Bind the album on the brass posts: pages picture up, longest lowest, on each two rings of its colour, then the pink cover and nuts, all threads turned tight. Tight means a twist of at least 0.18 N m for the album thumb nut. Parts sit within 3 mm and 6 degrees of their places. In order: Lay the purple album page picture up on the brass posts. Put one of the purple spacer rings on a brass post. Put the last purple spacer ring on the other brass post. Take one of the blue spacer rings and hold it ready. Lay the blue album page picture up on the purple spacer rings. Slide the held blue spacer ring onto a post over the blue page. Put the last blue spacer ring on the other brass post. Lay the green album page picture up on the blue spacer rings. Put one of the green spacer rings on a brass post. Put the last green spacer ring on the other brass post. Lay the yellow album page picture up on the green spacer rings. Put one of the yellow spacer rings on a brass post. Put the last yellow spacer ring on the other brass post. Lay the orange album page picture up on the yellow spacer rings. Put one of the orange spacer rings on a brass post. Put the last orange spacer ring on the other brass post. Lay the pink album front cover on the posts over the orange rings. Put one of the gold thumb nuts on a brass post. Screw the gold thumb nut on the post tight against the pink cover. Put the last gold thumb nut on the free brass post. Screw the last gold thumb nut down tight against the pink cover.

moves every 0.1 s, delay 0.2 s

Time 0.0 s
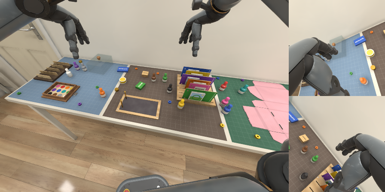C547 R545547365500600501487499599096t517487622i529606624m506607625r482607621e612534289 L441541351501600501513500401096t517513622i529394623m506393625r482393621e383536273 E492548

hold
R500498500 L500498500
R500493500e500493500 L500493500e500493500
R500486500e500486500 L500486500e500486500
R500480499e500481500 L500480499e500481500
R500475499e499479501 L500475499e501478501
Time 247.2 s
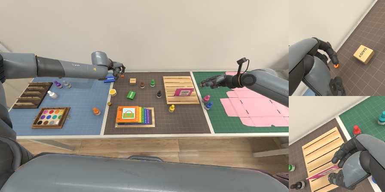C555 R584616351418557506544555571021t516528623i525566624m506566625r487540566e628549243 L457633388500600498464498407015t517476608i526432609m506456574r487460566e398541302 E504556

L498518533502512500500e530519518
L500523530501512500500e524540511
L500525522500509500500
L499528510500505500500
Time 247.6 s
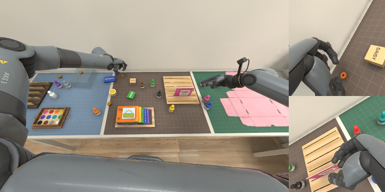C555 R584615351418557506543555571021t516528623i525566624m506566625r487540566e628549244 L456639404500600500446500416015t517476608i526432609m506456574r487460566e411544312 E504556

R499499500 L499520504
L499509501501501501500
hold
L500500500
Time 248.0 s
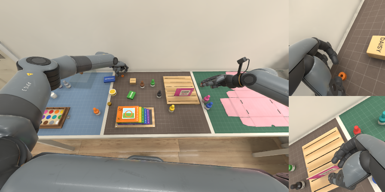C555 R584615351418557506543555571021t516528623i525566624m506566625r487540566e628549244 L456648408500600500441500419015t517476608i526432609m506456574r487460566e419559313 E504556

hold
L499504502
L497511504
L496516504
R501500499 L498517503
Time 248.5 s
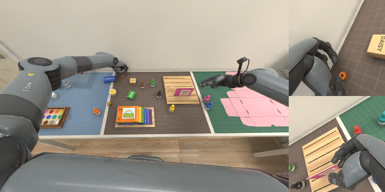C555 R584615351418557506543555571021t516528623i525566624m506566625r487540566e628549244 L456649409500600500440500420015t517476608i526432609m506456574r487460566e420560314 E504556

L500515501
L500511500
L500506500
L500503500
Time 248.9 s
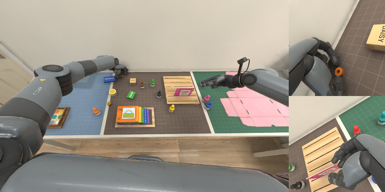C555 R585615351418557506543555571021t516528623i525566624m506566625r487540566e628549243 L455656409500600499441499420015t517476608i526432609m506456574r487460566e425567314 E504556

R499500501 L499503500i500499501
L500503500
R500500501 Lt500495501i499504501
Lt500495500
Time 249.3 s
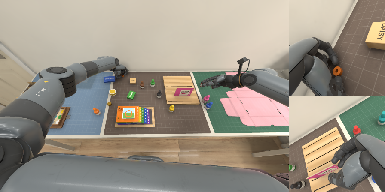C555 R584615351418557506543555571021t516528623i525566624m506566625r487540566e628549244 L455657410500600500440500420015t517476607i526433608m506456574r487460566e427568314 E504556

Li499505500
L498503499i499505500
R499500501 L498503498t500498500
Li499504500
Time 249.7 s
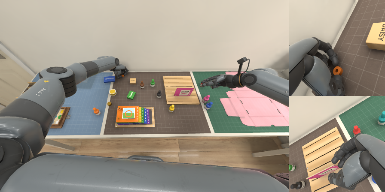C555 R584615351418557506543555571021t516528623i525566624m506566625r487540566e628549244 L455657410500600500441500420009t517471607i526436609m506456574r487460566e427568314 E504556

Li500500501
L498503499t501501500i500501500
Lt501499499i500503499m500500497r500500497
hold
